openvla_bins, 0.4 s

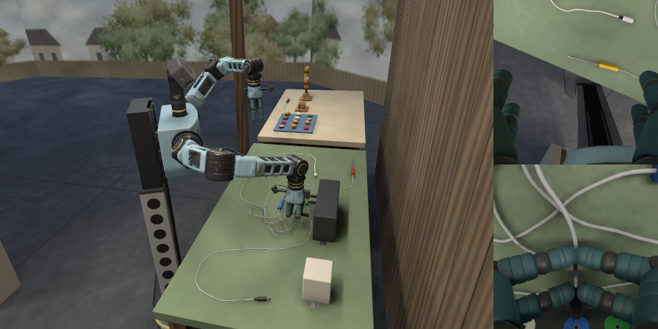R 187 201 1377, 5 89 46, 28 -46 85, 0, tips 19 -6 108, 19 7 108, -19 9 108, -19 -9 108. L 40 -242 1695, 5 88 46, 16 45 -88, 112, tips 19 66 131, 19 -66 131, -19 -66 131, -19 66 131. Base. Camera 853, -5 -88 -47

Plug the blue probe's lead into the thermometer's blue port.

136 129 127 128 129 127 0 128 128 128 128 128 128 128 128 128 128 128 128 128 128 128 128 128 128 255 128 128 128 128 128 128 128 128 128 128 128 128 128 128 128
